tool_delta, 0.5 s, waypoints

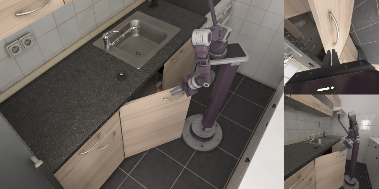R 185 1074 893, -61 77 21, 40 53 -75, 7. Camera 1206, 0 77 63, 100 0 0

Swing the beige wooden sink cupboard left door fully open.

R460435559462488510493
